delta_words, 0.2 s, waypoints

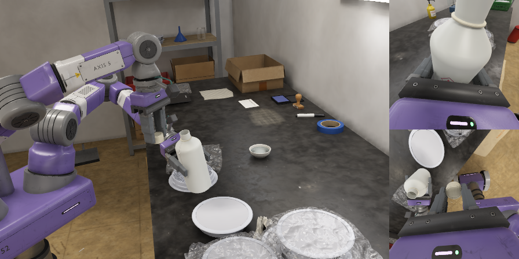R -132 377 860, 0 100 0, -55 0 -83, 35. L -43 543 994, 61 32 -73, -79 19 -58, 80. Camera 699, -3 40 92, 100 8 0

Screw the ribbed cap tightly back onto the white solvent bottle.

R left 1 down 1 tipright 1 close 9 L left 40 near 80 tipnear 5 cw 11 tipleft 7 close 6
